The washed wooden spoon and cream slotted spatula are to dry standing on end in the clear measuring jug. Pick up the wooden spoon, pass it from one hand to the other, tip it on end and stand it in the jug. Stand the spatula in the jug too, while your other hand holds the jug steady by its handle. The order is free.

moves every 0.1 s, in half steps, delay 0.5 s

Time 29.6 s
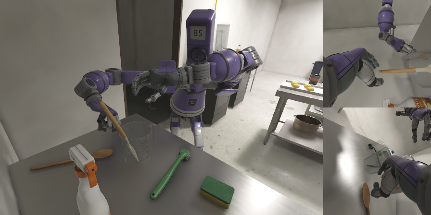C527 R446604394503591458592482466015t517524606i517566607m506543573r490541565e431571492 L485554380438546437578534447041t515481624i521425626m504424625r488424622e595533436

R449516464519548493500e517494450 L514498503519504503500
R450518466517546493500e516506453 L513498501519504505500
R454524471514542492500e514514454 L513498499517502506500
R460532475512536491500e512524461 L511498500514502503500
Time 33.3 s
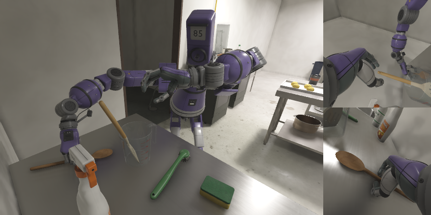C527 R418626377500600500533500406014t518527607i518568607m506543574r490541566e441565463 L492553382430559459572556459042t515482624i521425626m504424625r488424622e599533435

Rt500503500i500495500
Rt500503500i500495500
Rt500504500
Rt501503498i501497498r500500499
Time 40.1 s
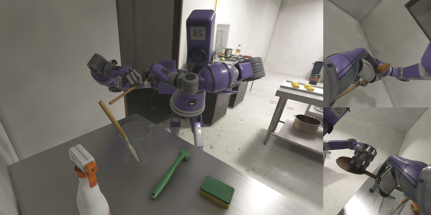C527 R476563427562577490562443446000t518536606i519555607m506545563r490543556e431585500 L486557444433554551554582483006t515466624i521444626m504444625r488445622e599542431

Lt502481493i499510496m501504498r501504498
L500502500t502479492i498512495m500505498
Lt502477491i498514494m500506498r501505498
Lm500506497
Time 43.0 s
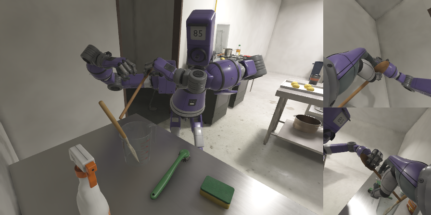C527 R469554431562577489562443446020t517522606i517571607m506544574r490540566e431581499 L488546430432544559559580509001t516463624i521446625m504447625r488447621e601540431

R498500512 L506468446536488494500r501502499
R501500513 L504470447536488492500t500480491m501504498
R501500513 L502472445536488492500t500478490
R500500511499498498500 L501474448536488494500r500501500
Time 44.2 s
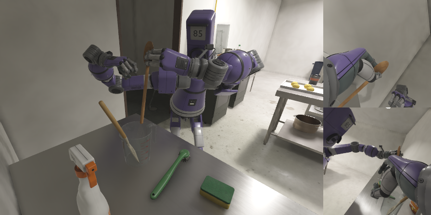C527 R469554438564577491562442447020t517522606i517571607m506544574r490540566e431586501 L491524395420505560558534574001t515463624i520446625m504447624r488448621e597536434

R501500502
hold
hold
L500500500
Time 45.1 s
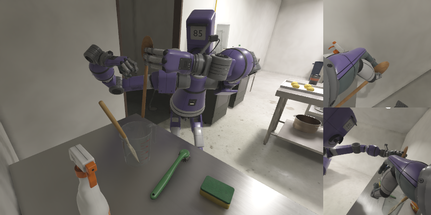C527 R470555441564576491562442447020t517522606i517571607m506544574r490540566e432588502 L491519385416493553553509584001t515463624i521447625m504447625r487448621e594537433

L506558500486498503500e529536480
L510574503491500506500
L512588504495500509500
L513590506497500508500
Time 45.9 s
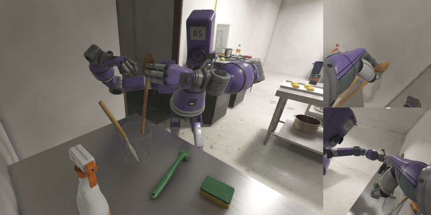C527 R469554441564576491562442447020t517522606i517571607m506544574r490540566e431588502 L492534385414499552550523583001t515463624i521447625m504447625r487448621e599545429

L506548504
L505534502499500503500
L503520501
L501512502
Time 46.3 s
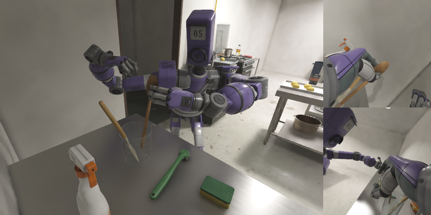C527 R469554441564576491562442447020t517522606i517571607m506544574r490540566e431588502 L495552385414495551548527583001t515463624i521447625m504447625r487448621e606560424

hold
L500502500
hold
hold
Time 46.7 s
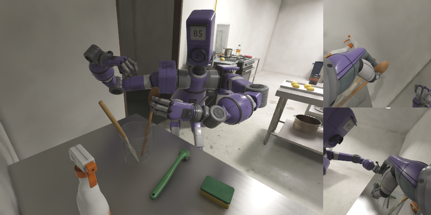C527 R469554441564576491562442447020t517522606i517571607m506544574r490540566e431588502 L496561386415494552548529583001t515463624i521447625m504447625r487448621e608569423

L500500500
L500502500
L500506500498500501500
L500508500
L500508500501500502500
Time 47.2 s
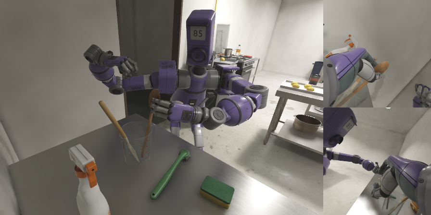C527 R470554441564576491562442447020t517522606i517571607m506544574r490540566e431588502 L496562386415494552548529583001t515463624i521447625m504447625r487448621e608570423

L500510500
L500500500500500500500t499482493i499512495r501503499
Lt499481492i499513494
hold
hold
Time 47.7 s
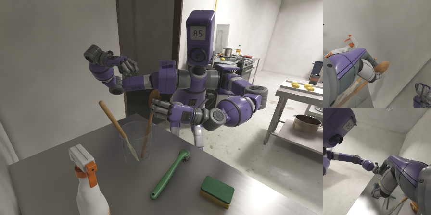C527 R470554441564576491562442447020t517522606i517571607m506544574r490540566e431588502 L496563386415494552548530582001t515463624i521447625m504447625r487448621e608571423

Lt499481493
hold
Lt499485495i498510496
Lt500494498i499504498m500501499r500501499
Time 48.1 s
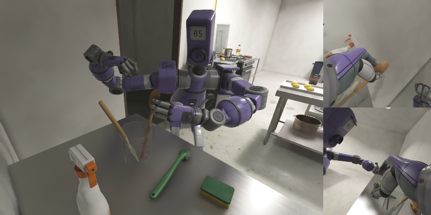C527 R469555441564576491562442447020t517522606i517571607m506544574r490540566e431588502 L496563386415493552548530582001t516463624i522447625m504447625r488448621e608572423

Lt500500499i500499500m500499500r500499500
Lt500501500i501499500r500498500
Lt500502500i501498500m500498500r500498500
Lt500502500i500498500m500497500r500497500
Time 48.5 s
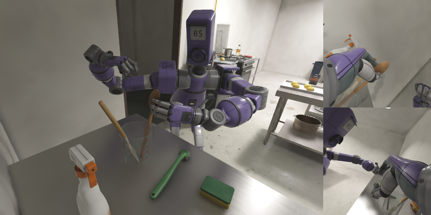C527 R469554441564576491562442447020t517522606i517571607m506544574r490540566e431588502 L496563386415493552548530583001t516463624i522447625m504447625r488447622e608572423

Lt500505500i500494500m500493500r500494500
Lt500509500i500489500m500488500r500491500
Lt499507500i500490500r500491500
Li499493500r500492500
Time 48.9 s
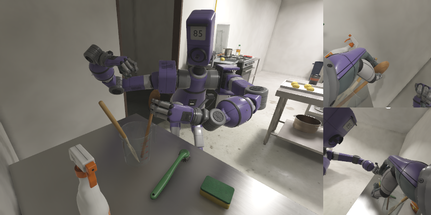C527 R470554441564576491562442447020t517522606i517571607m506544574r490540566e431588502 L496563386415493552548530582004t516465624i522445625m504446625r488446621e608572423

hold
Lt500500501m500499501
Lt500503501i500498500m500497501r499496500
L509500494t500507500i500493500m500493500r499492500
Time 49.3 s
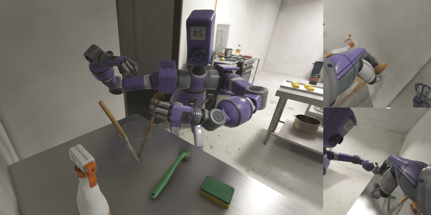C527 R470554441564576491562442447020t517522606i517571607m506544574r490540566e431588502 L496563386415493552548530582019t516471624i522437625m504437625r488439621e608572423

L519500488
L538500476
L554498468t500502500
L567498458
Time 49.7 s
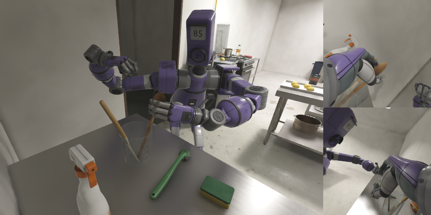C527 R470554441564576491562442447020t517522606i517571607m506544574r490540566e431588502 L496563386415493552548530583026t515474624i521433625m504432625r488433621e608572423

L569500457
L567500458
L562500462
L549498472
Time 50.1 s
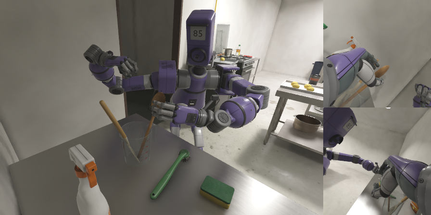C527 R469554441564576491562442447020t517522606i517571607m506544574r490540566e432588502 L501563383415493552548530583039t515480624i521426625m504426625r487425621e610571423

L533498480
L515500490
hold
hold
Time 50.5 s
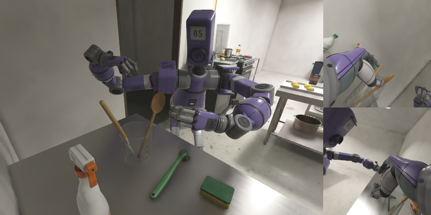C527 R470554441564576491562442447020t517522606i517571607m506544574r490540566e431588502 L516563374415493552548530583040t515481624i521426625m504426625r487425621e615569424

hold
hold
hold
hold
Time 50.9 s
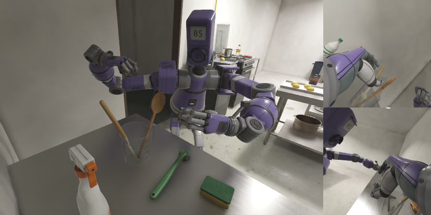C527 R470554441564576491562442447020t517522606i517571607m506544574r490540566e431588502 L522563371415493552548530582040t515481624i521426625m504426625r487425621e617569424

hold
hold
hold
hold
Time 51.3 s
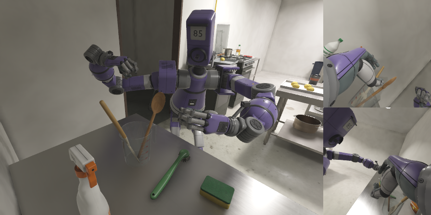C527 R470554441564576491562442447020t517522606i517571607m506544574r490540566e432588502 L522563371415493552548530583040t515481624i521426625m504426625r487425621e617569424

hold
hold
hold
hold
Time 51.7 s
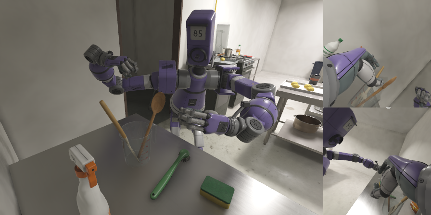C527 R470554441564576491562442447020t517522606i517571607m506544574r490540566e431588502 L522563371415493552548530583040t515481624i521426625m504426625r487425621e617569424

done
